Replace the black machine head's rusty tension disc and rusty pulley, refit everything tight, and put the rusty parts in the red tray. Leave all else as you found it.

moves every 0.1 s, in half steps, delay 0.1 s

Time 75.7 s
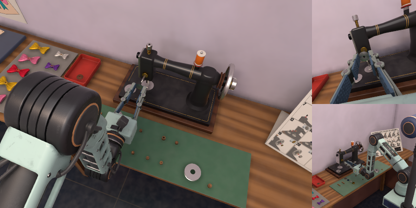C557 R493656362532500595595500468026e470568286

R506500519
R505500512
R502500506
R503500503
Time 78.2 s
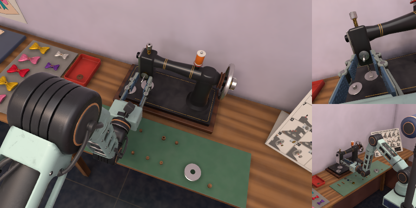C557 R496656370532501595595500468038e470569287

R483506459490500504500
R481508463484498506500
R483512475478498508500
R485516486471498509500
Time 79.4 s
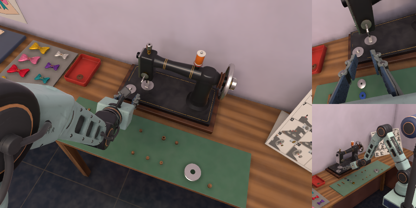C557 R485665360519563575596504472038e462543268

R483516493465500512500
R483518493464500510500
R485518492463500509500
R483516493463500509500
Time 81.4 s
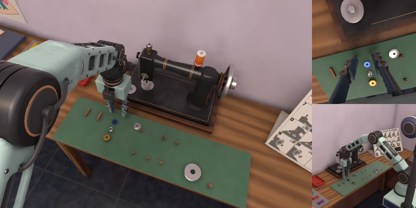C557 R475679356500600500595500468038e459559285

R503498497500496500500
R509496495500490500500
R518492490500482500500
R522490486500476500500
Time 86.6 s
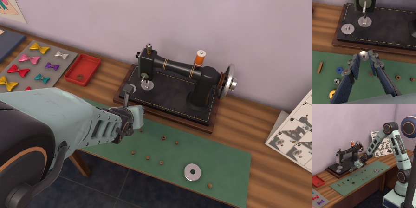C557 R492668348518574565598478497026e469540261

R499484508535508501500
R499482508537508503500
R498484507537508503500
R497484508537506503500
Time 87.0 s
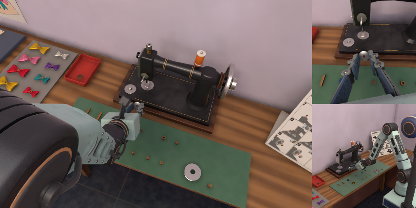C557 R492664350523554581597481485026e475545263

R497484508537506503500
R498482507537506503500
R497482508538506501500
R497484508538508501500
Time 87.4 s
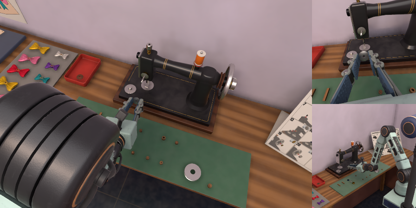C557 R491660351527531591596489476026e482555270

R498484507537508503500
R498486507531506502500
R500488506528504502500
R498492504520502501500
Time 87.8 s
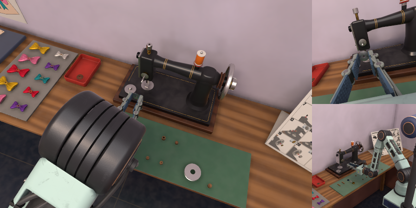C557 R490657352531508595595497469025e487567276

R500494503513502499500
hold
hold
hold
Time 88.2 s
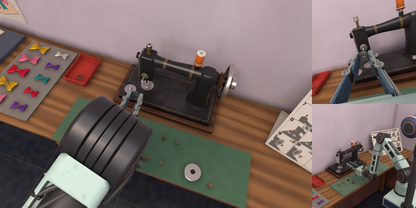C557 R490656353532500595595500468025e488571278

R501500507
R503500513
R506500522
R508500530
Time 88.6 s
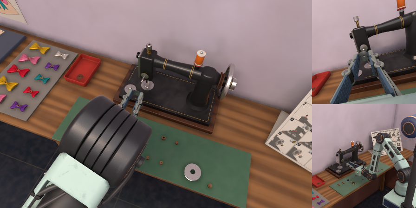C557 R491656355532500595595500468025e487571278

R510502536
R512502535
R512500532
R510498526
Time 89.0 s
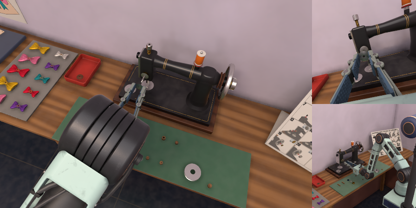C557 R493656363532500595595500468025e487572279

R507500518
R504500510
R502500506501500502500
R501500504
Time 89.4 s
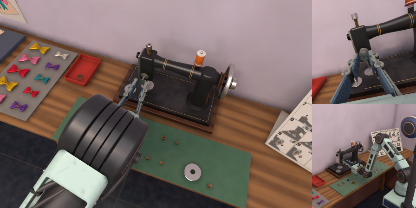C557 R494656366532500595595500468025e486572279

R501500502500500500500
hold
hold
hold
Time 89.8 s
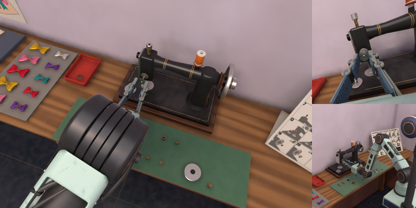C557 R495656366532500595595500468025e486572279

R502500506
R503500513
R506500519
R507500523
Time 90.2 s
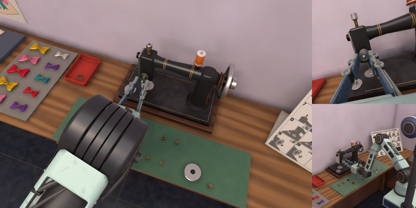C557 R495656369532500595595500468025e486572280

R507500523
R506500519
R504500510
R501500504500500500515
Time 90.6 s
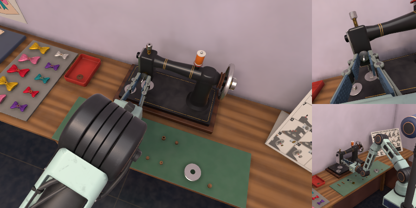C557 R497656373532500595595500468026e486573280

R501500504500500500512
hold
R501500502
hold
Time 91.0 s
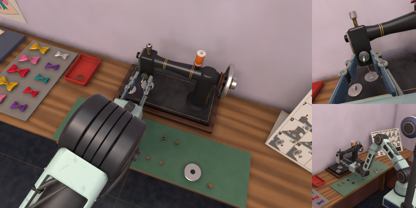C557 R497656373532500595595500468038e486573280

R496500490
R494500481
R489500470498500501500
R484502461494498502500
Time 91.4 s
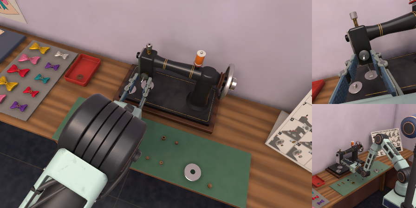C557 R495656369532500595595500468038e486572280

R483504459488496505500
R481508463482496507503
R482512473475494511500
R483516483472492514495
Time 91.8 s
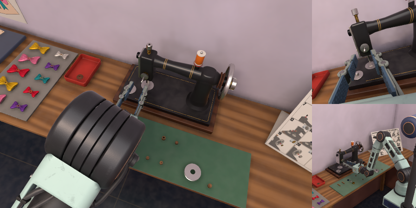C557 R491658361528515595596502471041e485563275

R484516488469490513500
R482518489466490516500
R482516489466490516500
R481516487465490515500
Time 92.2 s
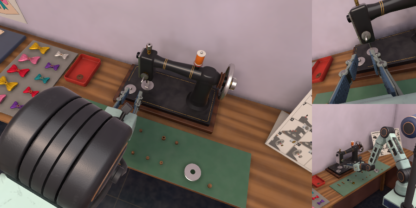C557 R488662359519540590597507477035e481551266

R482516489465490515500
R482516489465490515500
R484516488466492513503
R481516487465494512497
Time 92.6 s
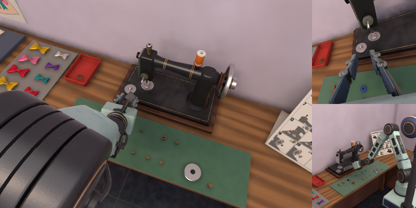C557 R484665356507563577597512481037e478544260

R483518486464498510500
R484516488464500507496
R484516488463502506500
R481516487461504504500
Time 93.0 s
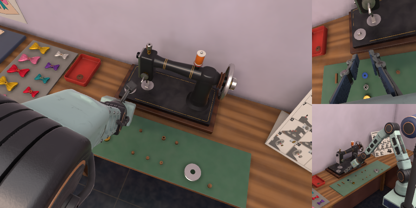C557 R480669353502582557597513478031e474542260

R481516487462502502500
R483516486462502502500
R484516485462504502503
R483516486462504502497
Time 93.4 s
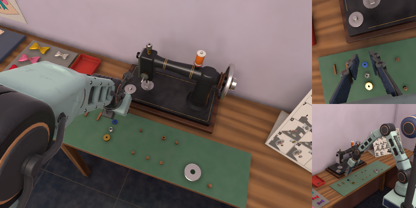C557 R476672350502595532596508472032e466543267

R482518489464504502500
R485520489467504502500
R488520489472502501500
R489520491477502501500
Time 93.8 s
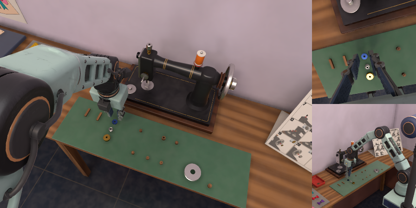C557 R473676348501600507595502469028e463550276

R495516494487502501500
R497512497494502500500
R499506498497500500500
hold
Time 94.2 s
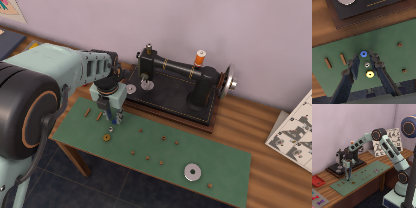C557 R472679347500600500595500468028e462554279

hold
hold
R498504501
R498510501
R500514500
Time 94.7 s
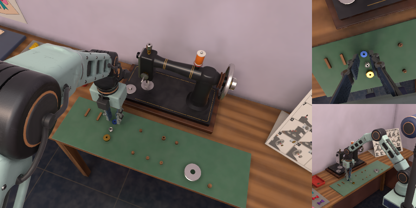C557 R472680347500600500595500468028e462555280

R501514502
R501514502
R500514500501500502500
R500512500
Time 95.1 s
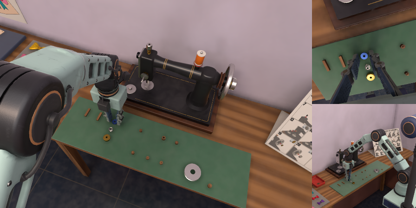C557 R472683348500600500595500468028e463556281

R500508500
hold
hold
R500504500500500500472
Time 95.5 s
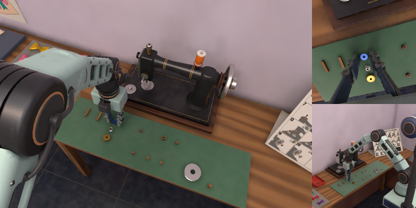C557 R472684347500600500595500468028e463556281

hold
hold
hold
hold
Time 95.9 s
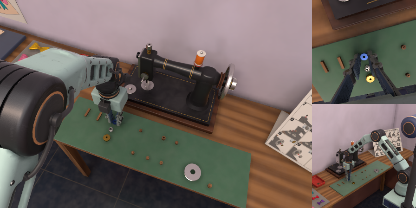C557 R473684347500600500595500468020e463556281

hold
R497496503
R497490503
R503480500507500499500
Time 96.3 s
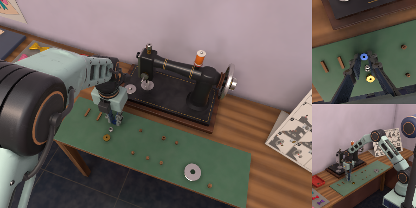C557 R472683348500600500595500468020e463556281

R506474500513498497500
R508470503520498496500
R511472506526498496500
R514478507531498496500
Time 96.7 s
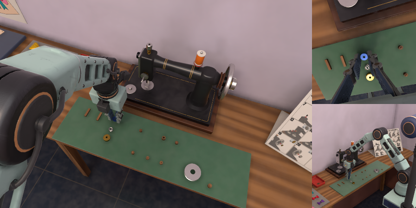C557 R473678348502599512595502469020e462548274

R517482507534498494500
R517482507536498493500
R517480507537498494500
R515482508536498495500
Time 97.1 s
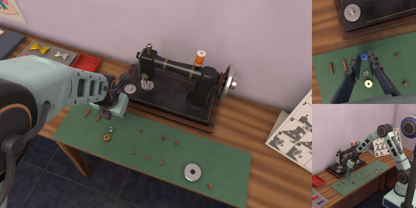C557 R477673350506592538596505472020e462541266

R515484508536498495500
R515482508536500493500
R517482507536500493500
R515482508536500490500
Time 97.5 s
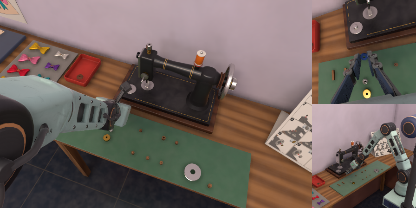C557 R480669351510578562596508474020e464540263

R518482508536500490500
R515482508535504488500
R517480507535506488500
R517482507535506485500
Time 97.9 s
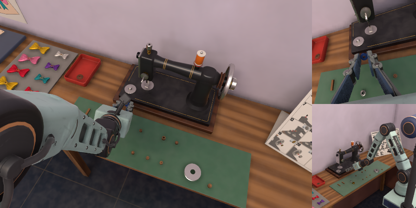C557 R483665353517558580597507475020e465543267

R518480508535506485500
R518480508535506485500
R517480507535506485500
R514482507535506485500
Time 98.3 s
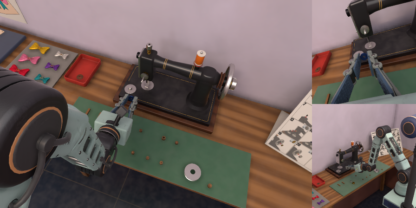C557 R487661354525533591596503472020e468552276

R514482507536504487500
R514484507532504488500
R512486505526504490500
R508490503520504493500
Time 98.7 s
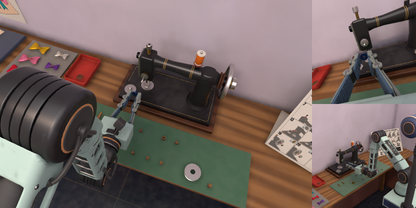C557 R490657355531508595595501469020e471565284

R504494502512502495500
R501498502506500498500
hold
hold
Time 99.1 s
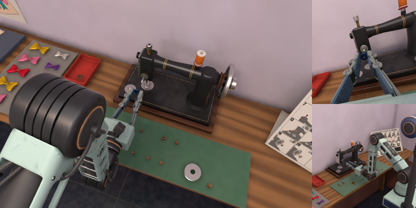C557 R491656356532499595595500468020e472568285

hold
hold
R504500507
R506500516
R507500523
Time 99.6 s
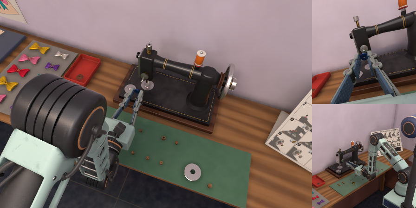C557 R491656357532499595595500468020e472569285

R508500530
R509498532
R509498529
R507500523
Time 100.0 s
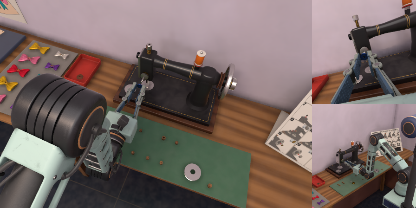C557 R493656363532499595595500468020e472569286

R506500516
R502500509
R501500504
R500500503500502500500
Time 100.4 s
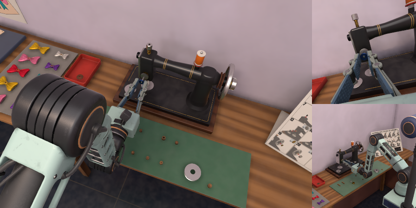C557 R494656366532499595595500468020e472569286

hold
R500500500
hold
hold
R502500506
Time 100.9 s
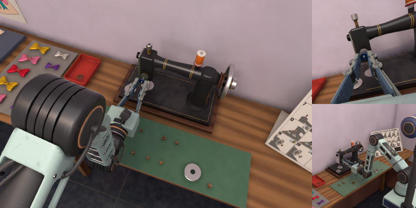C557 R495656367532499595595500468020e472569286

R504500510
R506500516
R506500519
R506500519
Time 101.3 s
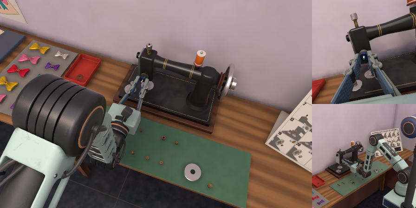C557 R496656370532499595595500468020e472570286

R503500516
R502500509
R501500504500500500514
R501500504500500500508
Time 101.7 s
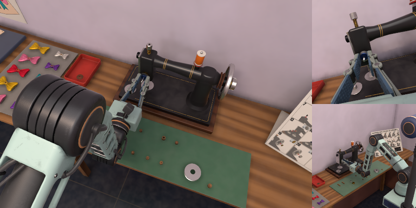C557 R496656372533499595595500467021e472570287

hold
hold
R500500500
R498500494
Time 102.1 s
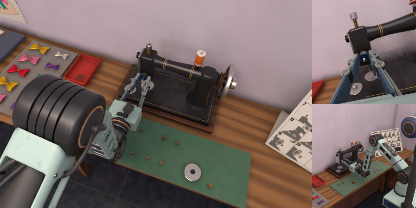C557 R496656372533499595595500467028e472570287

R494500484
R491502471497498500500
R487504464494498502500
R483506462488498505500
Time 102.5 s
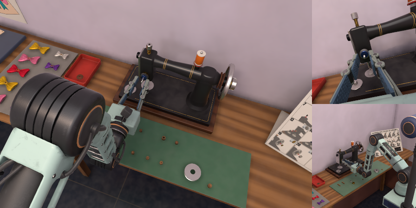C557 R494656366532502595595500468028e471568285

R480508462480498507500
R481510469474498510500
R482514479471496512503
R481516482466496513503
